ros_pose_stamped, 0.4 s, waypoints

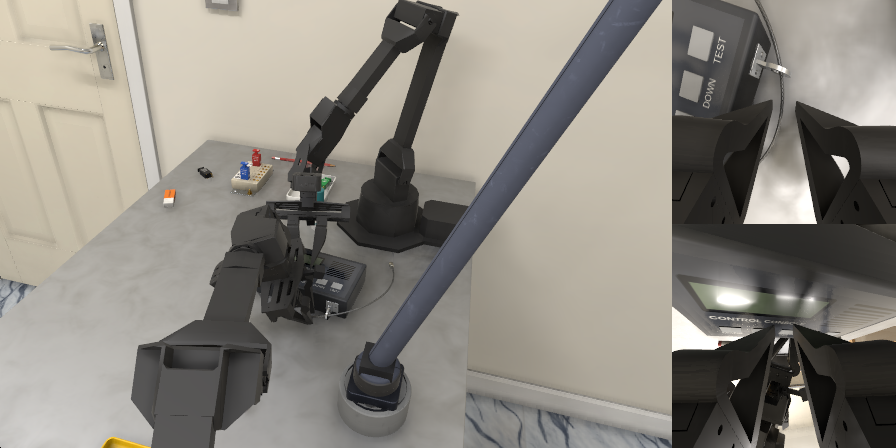R 167 -215 59, -18 70 -69, -97 -23 1, 16. L 136 -123 25, -32 -16 -93, -18 98 -11, 21. Camera -32 449 608, 18 -81 -56, -97 -25 5
right_pose: {position: {x: 0.1671, y: -0.2149, z: 0.0591}, orientation: {x: -0.721, y: 0.571, z: 0.311, w: 0.239}}
right_gripper: {position: 0.0163}
left_pose: {position: {x: 0.1364, y: -0.1232, z: 0.0246}, orientation: {x: 0.080, y: -0.980, z: 0.070, w: 0.169}}
left_gripper: {position: 0.0210}

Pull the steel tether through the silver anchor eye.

right_pose: {position: {x: 0.1670, y: -0.2152, z: 0.0591}, orientation: {x: -0.722, y: 0.570, z: 0.311, w: 0.239}}
left_pose: {position: {x: 0.1345, y: -0.1165, z: 0.0404}, orientation: {x: 0.080, y: -0.980, z: 0.069, w: 0.169}}
left_gripper: {position: 0.0327}
